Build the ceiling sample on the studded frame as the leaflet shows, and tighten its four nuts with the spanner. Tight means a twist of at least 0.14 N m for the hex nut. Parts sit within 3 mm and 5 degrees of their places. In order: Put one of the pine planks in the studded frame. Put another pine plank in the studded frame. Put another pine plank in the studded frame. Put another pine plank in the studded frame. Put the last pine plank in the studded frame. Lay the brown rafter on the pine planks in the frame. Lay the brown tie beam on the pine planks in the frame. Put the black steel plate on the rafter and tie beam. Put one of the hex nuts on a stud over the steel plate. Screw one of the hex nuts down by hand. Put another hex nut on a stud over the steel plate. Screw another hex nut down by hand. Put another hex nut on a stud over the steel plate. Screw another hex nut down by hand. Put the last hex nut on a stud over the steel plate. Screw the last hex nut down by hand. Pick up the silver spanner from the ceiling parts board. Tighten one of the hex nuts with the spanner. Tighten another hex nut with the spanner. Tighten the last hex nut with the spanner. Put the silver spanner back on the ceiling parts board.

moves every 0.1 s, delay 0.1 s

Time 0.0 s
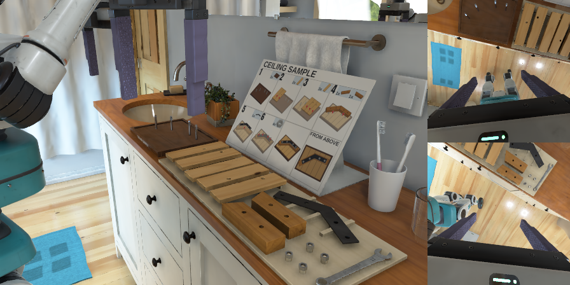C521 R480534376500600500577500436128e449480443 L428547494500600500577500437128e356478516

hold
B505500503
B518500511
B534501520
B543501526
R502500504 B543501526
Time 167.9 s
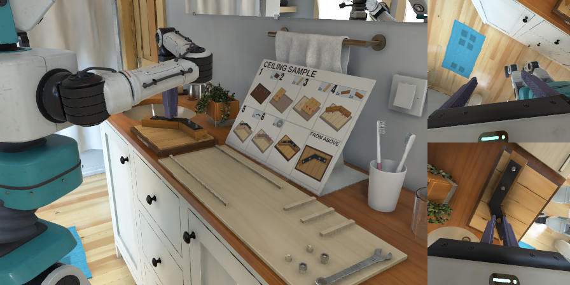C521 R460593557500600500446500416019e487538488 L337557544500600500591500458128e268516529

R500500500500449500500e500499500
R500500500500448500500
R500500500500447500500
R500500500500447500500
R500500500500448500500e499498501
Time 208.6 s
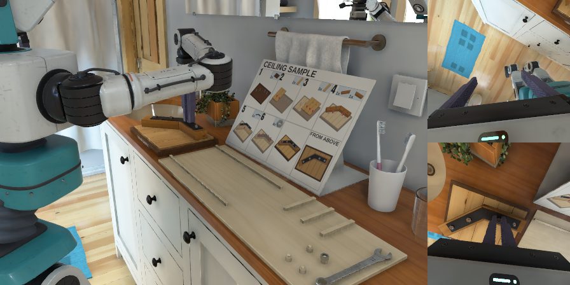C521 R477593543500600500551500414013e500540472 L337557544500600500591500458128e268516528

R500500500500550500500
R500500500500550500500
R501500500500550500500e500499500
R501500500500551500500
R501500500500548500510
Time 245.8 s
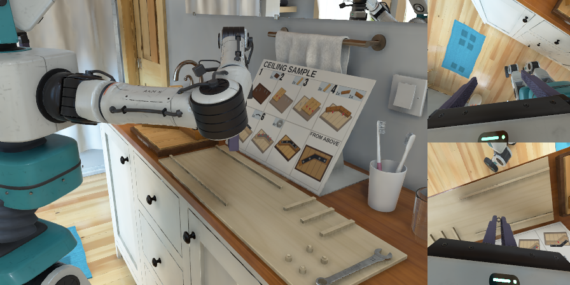C521 R509588471500600500486500599013e504543399 L337557544500600500591500458128e268516528

R486500534501482501500
R486500533501482500500
R486500533500482499500e511508537
R486500534500482500500
R486500534501482500500
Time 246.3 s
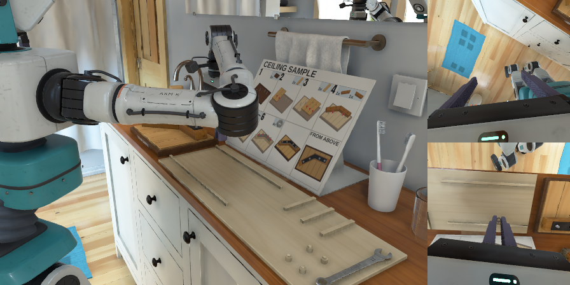C521 R502588490500600500453500588013e510548420 L337557544500600500591500458128e268516528

R486501533501482500500
R486500533500482500500e502498534
R486500534500482500500e500491534
R485500534501482500500e499488532
R485500533501482500500e497487530 Le500501500
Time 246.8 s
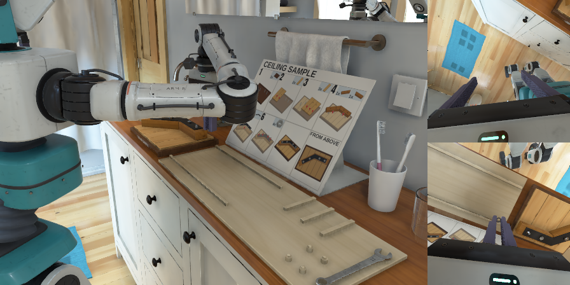C521 R494588508500600500425500567013e511546440 L337557544500600500591500458128e268516528

R486500533501482500500e495488530
R486500533501482500500e494490529
R486500533501482500500e492489530
R487500531501483500500e491492529
R489501528501485500500e491497526
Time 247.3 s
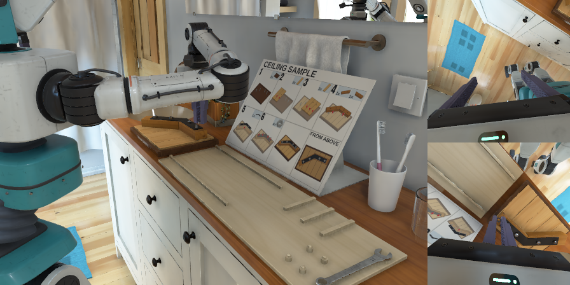C521 R486588526500600500407500537013e507540457 L337557544500600500591500458128e268516528

R493506519501490500500e494503517
R496511510500494500500
R498508504
hold
hold
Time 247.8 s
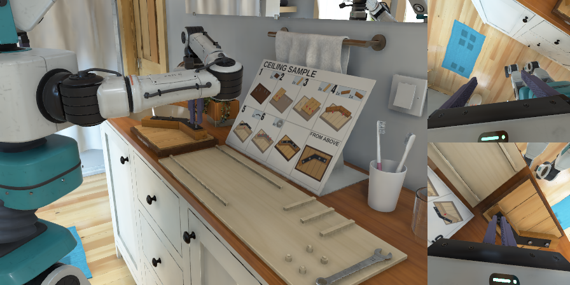C521 R484591532500600500404500527013e505542462 L337557544500600500591500458128e268516528

R500500500
hold
R500501500
R500502500
R500503500
R500504500
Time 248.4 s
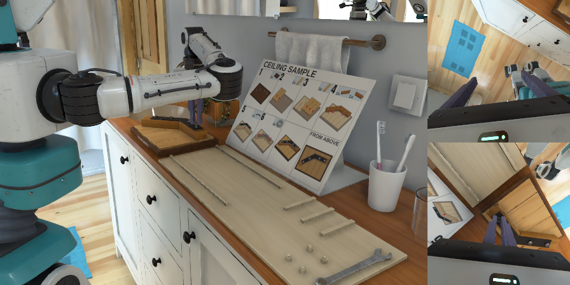C521 R484592532500600500404500527013e505542462 L337557544500600500591500458128e268516528

R500504500
R500503500
hold
hold
R500501500500522500500
R500501500500545500500
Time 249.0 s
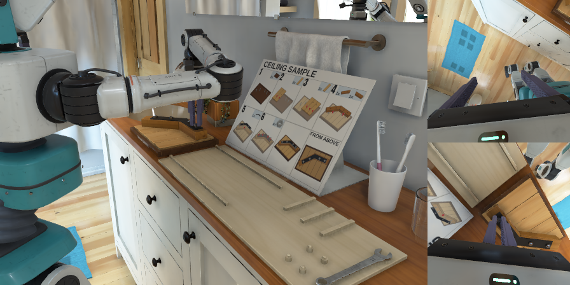C521 R484593532500600500405500531013e505543462 L337557544500600500591500458128e268516528

R500501500500552500500
R500501500500552500500e500498500
R500501500500553500500
R500501500500553500500
R500501500500552500500e500499500
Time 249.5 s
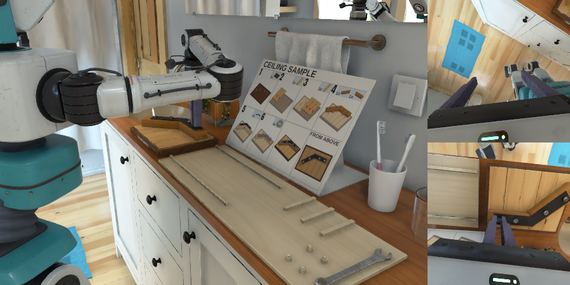C521 R484593532500600500475500597013e505543462 L337557544500600500591500458128e268516528

R500501500500552500500
R500501500500553500500
R500500500500553500500e500499500
R500500500500552500500
R500500501500552500500
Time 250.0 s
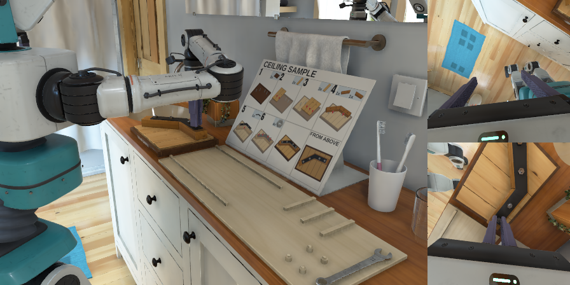C521 R484593532500600500568500573013e505542462 L337557544500600500591500458128e268516528

R500500501500552500500e499496502
R500500501500553500500
R500500501500553500500
R500500501500552500500
R500500501500552500500
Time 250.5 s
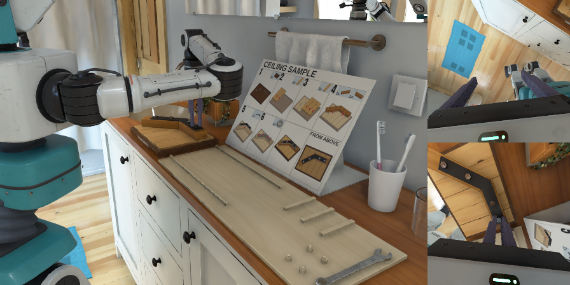C521 R484593532500600500598500482013e505542462 L337557544500600500591500458128e268516528

R500500501500553500500e500496499
R500500501501553500500
R500500501501552500500
R501500501500552500500
R501500500500553500500
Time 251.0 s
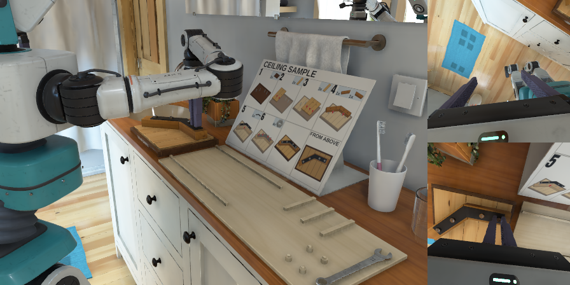C521 R484593532500600500538500407013e505541462 L337557544500600500591500458128e268516528

R501500500500553500500
R501500500500552500500e500496500
R501500500500552499500
R500500500500549499507
R500500500500531500500
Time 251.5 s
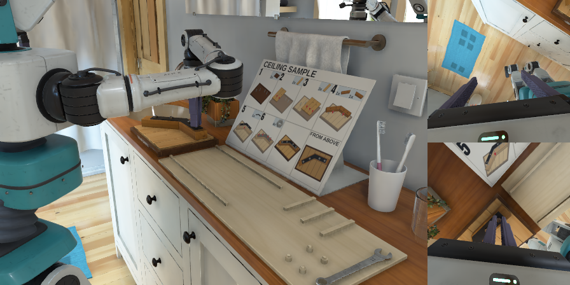C521 R484593532500600500443500418013e505541462 L337557544500600500591500458128e268516528

hold
hold
R500500500500496500500
R500500500500479500500
R500500500500460500500
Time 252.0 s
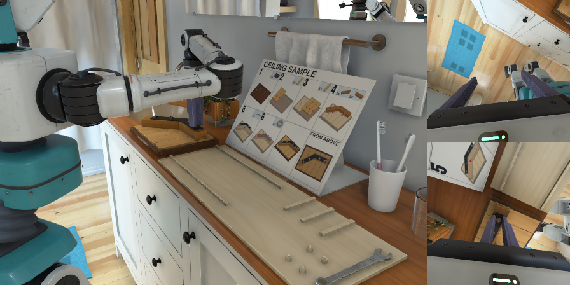C521 R484593532500600500434500425020e505541462 L337557544500600500591500458128e268516528

R500500500500452500500e500500500
R500500500500450500500
R500500500500450500500
R500500500500451500500e500500500
R500500500500451500500
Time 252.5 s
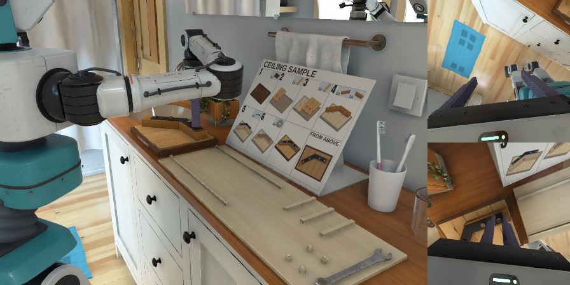C521 R484593532500600500519500402020e505542462 L337557544500600500591500458128e268516528

R500500500500450500500
R500500500500450500500
R500500500500450500500e500497499
R500500500500450500500
R501500500500451500500
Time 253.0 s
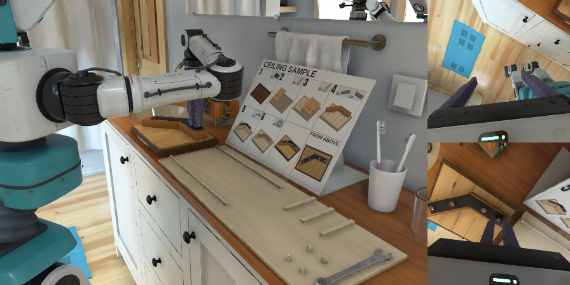C521 R484593532500600500591500459020e505541462 L337557544500600500591500458128e268516528

R500500500500451500500
R500500500500450499500
R500500500500450499500
R500500500500450500500e500498500
R500500500500451500500
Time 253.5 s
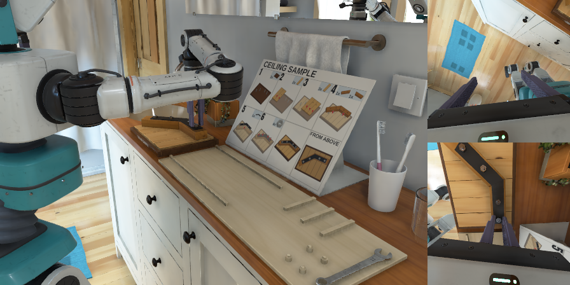C521 R484593532500600500586500550020e505542462 L337557544500600500591500458128e268516528

R500500500500451500500
R500501500500450500500
R500500500500450500500
R500500500500450500500e500499500
R500500500500454500500
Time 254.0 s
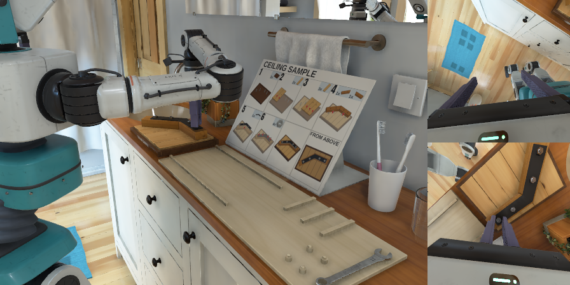C521 R484593532500600500509500600020e505543462 L337557544500600500591500458128e268516528

R500500500500472500500
R500500500500490500500
hold
R500500500500501500497
R500500500500501500496
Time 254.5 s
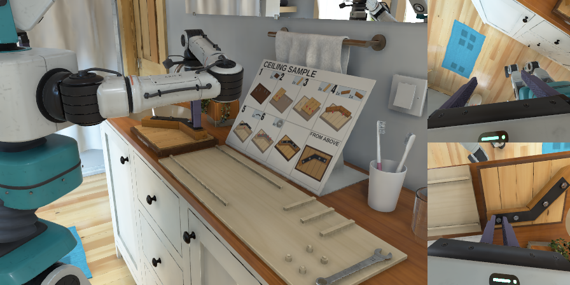C521 R484593532500600500474500597020e505543462 L337557544500600500591500458128e268516528

hold
hold
R500500500500500500497
hold
R500500500500500500497
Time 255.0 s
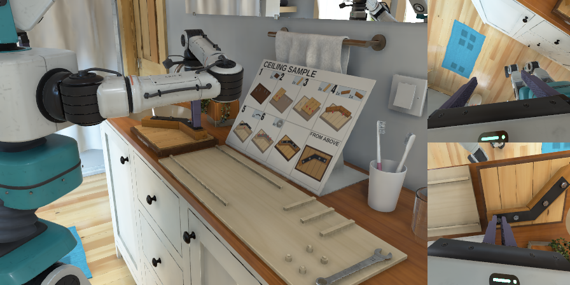C521 R484593532500600500475500597012e505543462 L337557544500600500591500458128e268516528

hold
hold
R500500500500500500496
R500500500500500500508
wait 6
R500500500500521500500
R500500500500542500500e500496499
R500500500500549500500
R500500500500550500500
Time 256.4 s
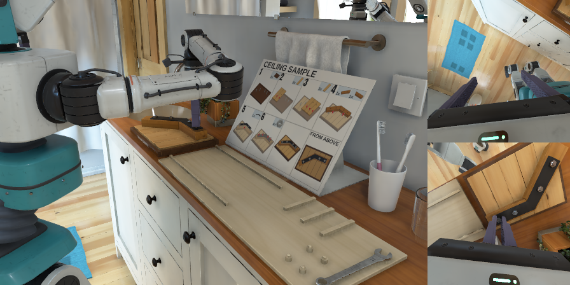C521 R484593532500600500525500597013e505542462 L337557544500600500591500458128e268516528

R500500500500550500500
R500500500500549500500
R500500500500549500500
R500500500500550500500e500497500
R500500500500550500500
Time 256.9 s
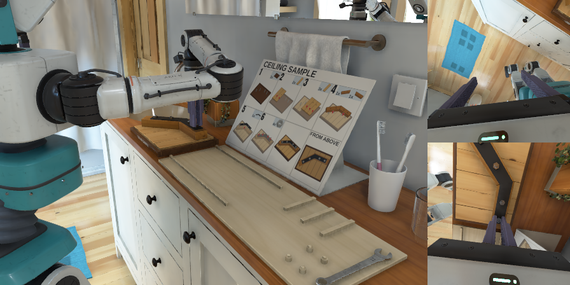C521 R484593532500600500593500536013e505542462 L337557544500600500591500458128e268516528

R500500500500550500500
R500500500500550500500
R500500500500549500500e500499500
R500500500500549500500
R500500500500550500500
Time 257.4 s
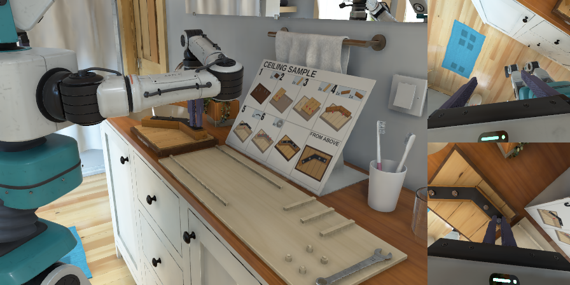C521 R484593532500600500584500445013e505542462 L337557544500600500591500458128e268515528

R500500500500550500500e500496499
R500500500500550500500
R500500500500550500500
R500500500500549500500
R500500500500549500500
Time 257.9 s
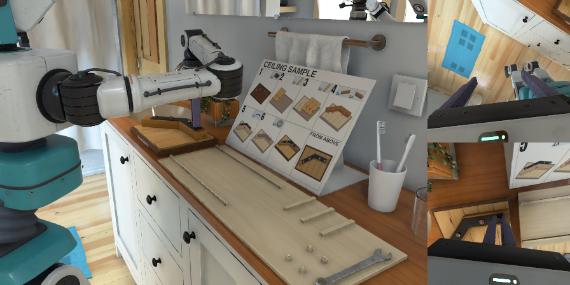C521 R484593532500600500504500400013e505541462 L337557544500600500591500458128e268516528

R500500500500550500500
R500500500501550500500e501497497
R500500500501546500510
R500500500500528500506
R500500500500510500500
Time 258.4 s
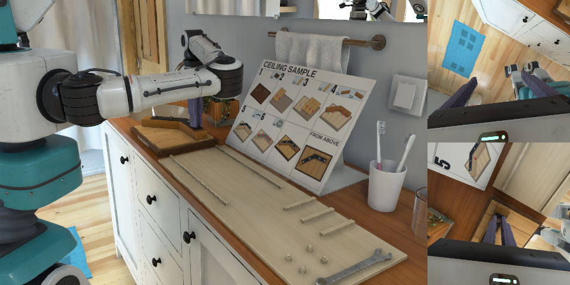C521 R484594532500600500430500429013e505541461 L337557544500600500591500458128e268516528

hold
R500500500500496500500
R500500500500477500500
R500500500500457500500
R500500500500449500500
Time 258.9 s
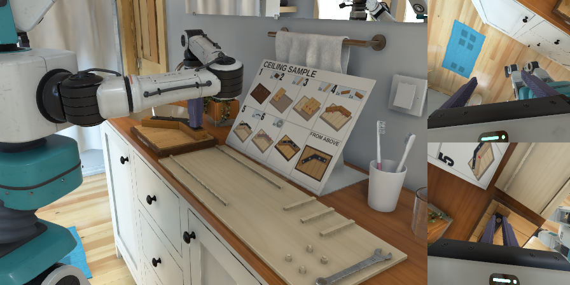C521 R484593532500600500456500410019e505541461 L337557544500600500591500458128e268516528

R500500500500448500500e500498500
R500500500500448500500
R500500500500447500500
R500500500500447500500
R500500500500448500500
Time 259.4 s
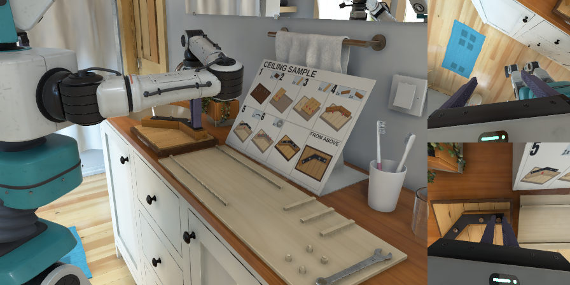C521 R484593532499600500552500415019e505542462 L337557544500600500591500458128e268516528

R500500500500448499500e499498502
R500500500500447499500
R500500500500447500500
R500500500500447500500
R501500500500448500500e500498500
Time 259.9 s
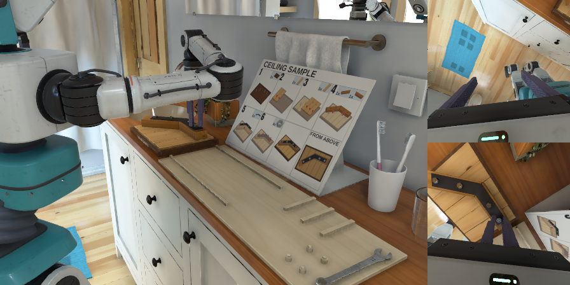C521 R484594532500600500600500499019e505543462 L337557544500600500591500458128e268516528

R500500500500448500500
R500500500500447500500
R500500500500447499500
R500500500500448499500
R500500500500448500500e500499500
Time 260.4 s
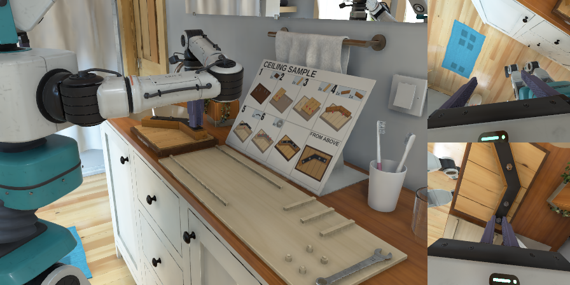C521 R484593532500600500555500584019e505543462 L337557544500600500591500458128e268516528

R500500500500447500500
R500500500500447500500
R500500500500448500500
R500500500500448500500e500499500
R500500500500447500500
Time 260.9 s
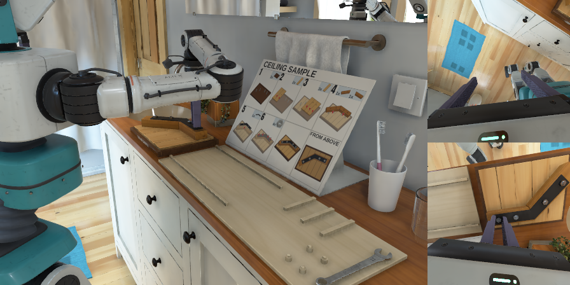C521 R484594532500600500459500591019e505543462 L337557544500600500591500458128e268516528

R500500500500447500500
R500500500500448500500
R500500500500451500500e500498499
R500500500500470500500
R500499500500490500500
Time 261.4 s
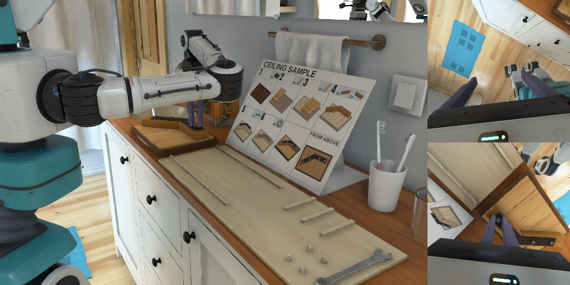C521 R484594532500600500404500528019e505543462 L337557544500600500591500458128e268516528

hold
R500500500500500500497
R500501500500500500496
hold
R500500500500501500497
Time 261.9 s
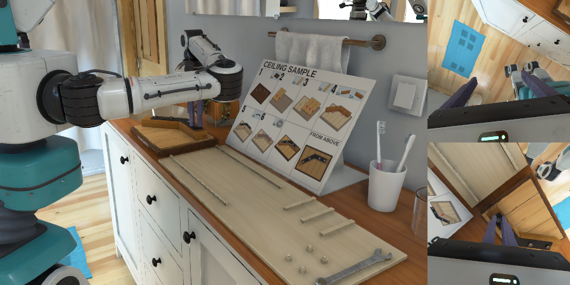C521 R484594532500600500403500526015e505543462 L337557544500600500591500458128e268516528

hold
hold
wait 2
R500500500500522500500
R500500500500544500500
R500500500500552500500
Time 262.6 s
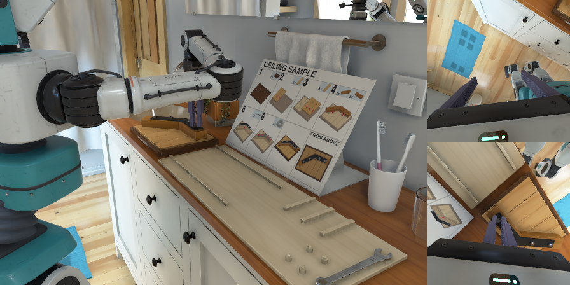C521 R484594532500600500412500548013e505543462 L337557544500600500591500458128e268516528

R500500500500553500500e500497500
R500500500500553500500
R500500500501552500500
R500500500500552500500
R500500500500553500500
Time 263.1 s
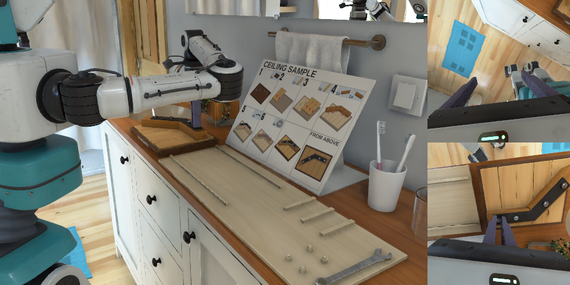C521 R484594532500600500493500600013e505543462 L337557544500600500591500458128e268516528

R500500500500553500500e500498500
R500500500500552500500
R500500500500552500500
R500500500500553500500e500499500
R500500500500553500500
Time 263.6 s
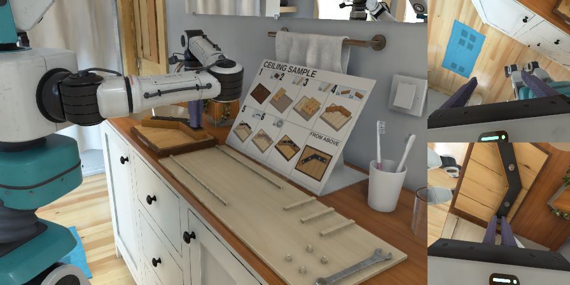C521 R484594532500600500581500559013e505543462 L337557544500600500591500458128e268516528

R500500500500552500500
R500500500500552500500e499497502
R500500500500553500500
R500500500500553500500
R500500500500553501500
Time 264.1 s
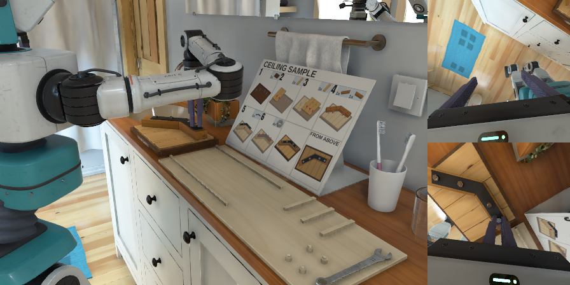C521 R484594532500600500593500463013e505542462 L337557544500600500591500458128e268516528

R500500500500553500500e500498500
R500500500500552500500
R500500500500552500500
R500500500500553500500e500497499
R500500500500553500500
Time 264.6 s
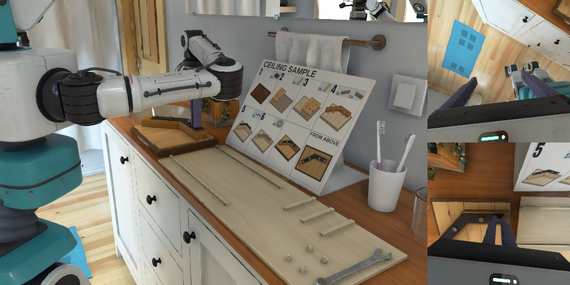C521 R484594532500600500518500402013e505541462 L337557544500600500591500458128e268516528

R500500500500552500500
R500500500501552500500
R500500500501549500506
R500500500500530500500
R500500500500510500500
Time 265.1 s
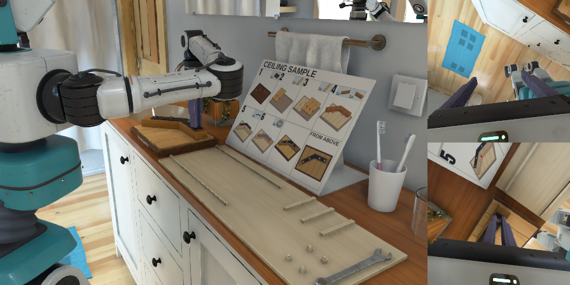C521 R484594532500600500432500427013e505542462 L337557544500600500591500458128e268516528

R500500500500502500500
hold
hold
R500500500500496500500
R500500500500477500500e500497500
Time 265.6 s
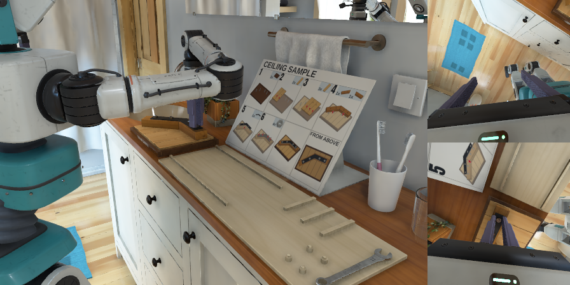C521 R484594532500600500429500429019e505542462 L337557544500600500591500458128e268516528

R500500500500457500500
R500500500500449500500
R500500500500448500500
R500500500500448500500
R500500500500447500500e500497499
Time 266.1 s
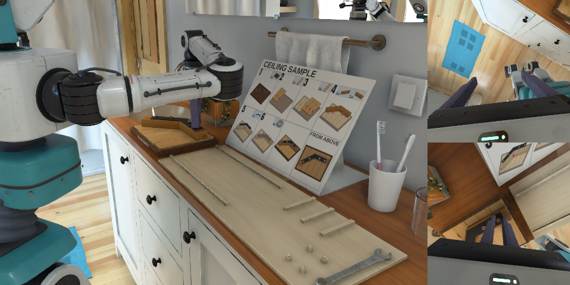C521 R484594532500600500504500400019e505542462 L337557544500600500591500458128e268516528

R500500500500447500500
R500499500500448500500
R500500500499448500500
R500500500500447500500
R500500500500447500500
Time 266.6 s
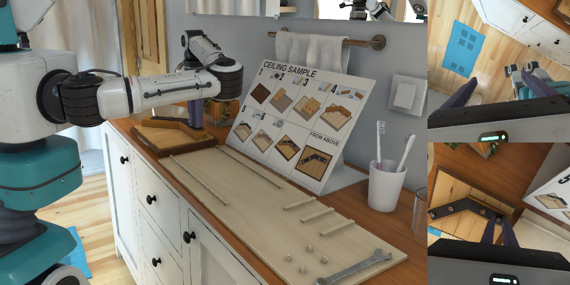C521 R484594532500600500587500450019e505542462 L337557544500600500591500458128e268516528

R501500500500448499500e500499500
R500500500500448500500
R500500500500447500500
R500501500500447500500e500499500
R500500500500448500500
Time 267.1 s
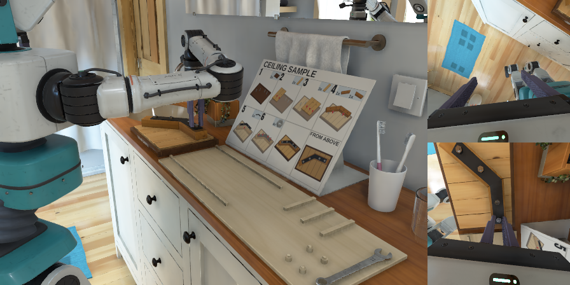C521 R484594532500600500588500547019e505542462 L337557544500600500591500458128e268516528

R500500500500448500500
R500500500500447500500
R500500500500447500500
R500500500500448500500e500497499
R500500500500448500500
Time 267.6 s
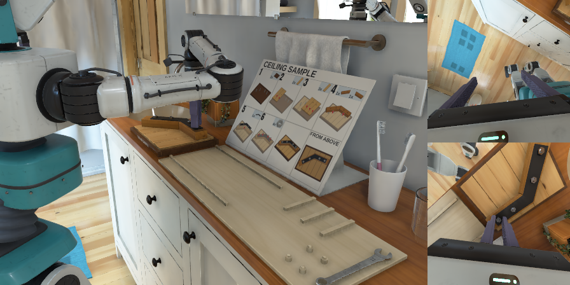C521 R484594532500600500507500600019e505543462 L337557544500600500591500458128e268516528

R500499500500447500500
R500500501501447500500
R500500500501448500500
R500500500500448500500e500498500
R500500500500451500500
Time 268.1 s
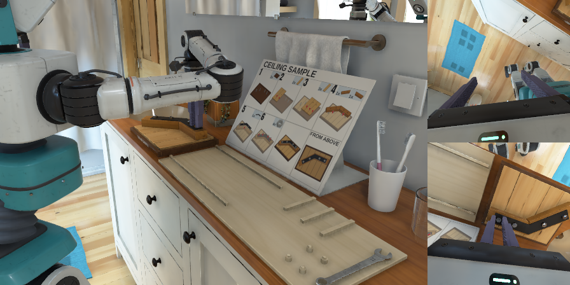C521 R484594532500600500420500560019e505543462 L337557544500600500591500458128e268516528

R500500500500469500500
hold
hold
R499500500500500500497
hold
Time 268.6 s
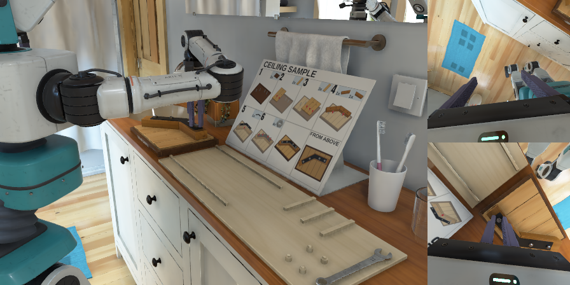C521 R484594532500600500404500526019e505543462 L337557544500600500591500458128e268516528

R500500500
hold
R500500500500500500497
hold
R500500500500500500497
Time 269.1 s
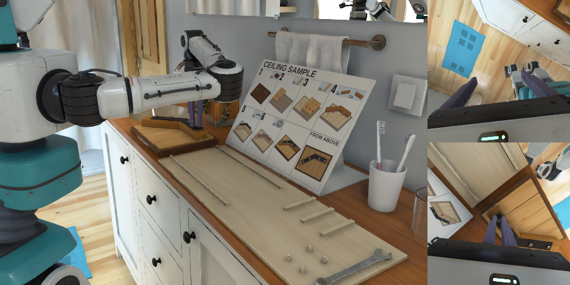C521 R484594532500600500403500526013e505543462 L337557544500600500591500458128e268516528

hold
hold
R500500500500500500496
R500500500500500500508
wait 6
R500500500500523500500
R500500500500545500500
R500500500500552500500
R500500500500552500500e500498500
R500500500500552500500
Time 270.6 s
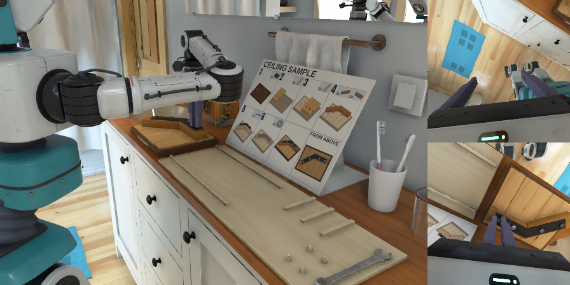C521 R484594532500600500438500579013e505543462 L337557544500600500591500458128e268516528

R500500500500553500500
R500500500500553500500e500499500
R500500500500552500500
R500500500500552500500
R500500500500553500500e500496499
